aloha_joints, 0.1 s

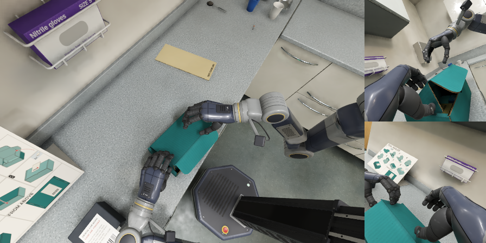R joints -32 5 7 125 9 -66 6, 433 18 193, 31 40 -86, 83 33 45, 50, tips 15 14 125, 21 79 126, 4 79 125, -13 80 122, -28 82 109. L joints 48 16 -25 80 95 -97 -71, 436 148 121, 7 -79 -61, -37 55 -75, 44, tips 15 -18 125, 21 -76 125, 4 -76 125, -13 -77 121, -27 -79 109. Torso joints 670. Base. Camera 375 218 694, 19 -36 -91, -80 -59 6
[0.834, 0.274, -0.441, 1.398, 1.660, -1.689, -1.247, 0.45, 0.015, -0.018, 0.125, 0.021, -0.076, 0.125, 0.004, -0.076, 0.125, -0.013, -0.077, 0.121, -0.027, -0.079, 0.109, -0.564, 0.083, 0.126, 2.188, 0.161, -1.146, 0.109, 0.52, 0.015, 0.014, 0.125, 0.021, 0.079, 0.126, 0.004, 0.079, 0.125, -0.013, 0.080, 0.122, -0.028, 0.082, 0.109, 0.670, 0.000, 0.000, 0.000]

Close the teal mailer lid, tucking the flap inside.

[0.835, 0.273, -0.440, 1.399, 1.660, -1.690, -1.248, 0.44, 0.015, -0.018, 0.125, 0.022, -0.074, 0.125, 0.004, -0.077, 0.125, -0.013, -0.077, 0.121, -0.027, -0.080, 0.109, -0.716, 0.082, 0.004, 2.166, -0.230, -1.225, 0.428, 0.53, 0.015, 0.013, 0.125, 0.021, 0.080, 0.126, 0.004, 0.080, 0.125, -0.013, 0.080, 0.122, -0.028, 0.083, 0.109, 0.670, 0.000, 0.000, 0.000]
